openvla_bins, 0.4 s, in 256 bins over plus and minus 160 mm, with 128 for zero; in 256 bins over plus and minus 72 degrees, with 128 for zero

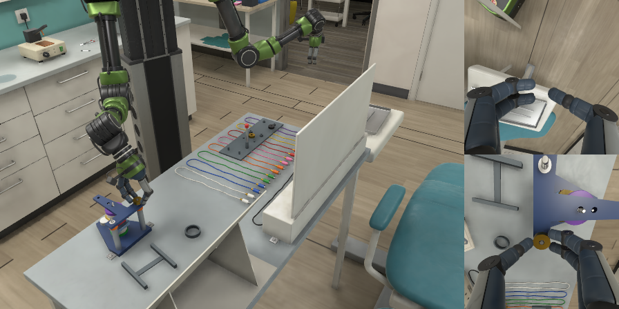R -284 132 1216, 3 83 55, -88 -24 41, 23, tips 0 -22 144, 12 18 145, -12 18 145. L 394 -444 1963, 3 84 55, 34 -52 78, 17, tips 0 18 130, 12 -17 131, -12 -16 130. Base. Camera 909, -3 -83 -55

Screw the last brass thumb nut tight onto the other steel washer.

131 109 121 128 126 127 51 128 127 128 128 129 128 128 128 128 128 128 128 128 128 128 35 128 128 128 128 128 128 128 128 128 128 128 128
